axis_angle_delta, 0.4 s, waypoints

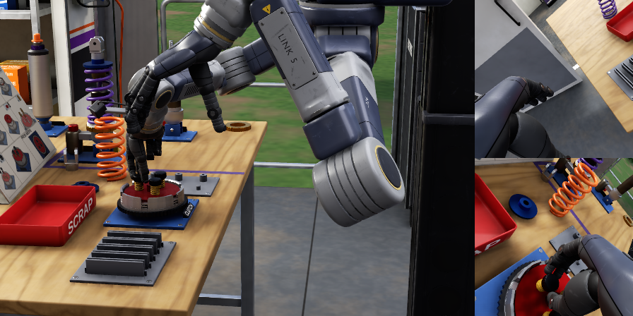R 503 -112 88, 0 0 -100, 41 -91 0, 20, tips 5 31 123, 25 65 125, 7 66 125, -10 41 56, -22 42 51. L 305 370 328, 0 0 -100, -100 0 0, 96, tips 15 12 123, 21 -106 124, 4 -106 125, -13 -107 122, -28 -104 102. Base. Camera 61 1433 603, 14 -95 -29, -99 -15 -1

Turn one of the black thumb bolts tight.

right position: 0.0 0.0 0.0; rotation: -0.01 0.00 1.00 34.6; gripper: 2.9; thumb: 0.9 -0.7 0.1; index: -0.1 0.4 0.0; middle: -0.1 0.3 0.0; ring: 0.0 -0.1 0.6; little: 0.1 -0.3 0.5
left position: 0.0 0.0 0.0; rotation: 0.78 -0.62 -0.06 0.1
base: 0.0 0.0 0.0
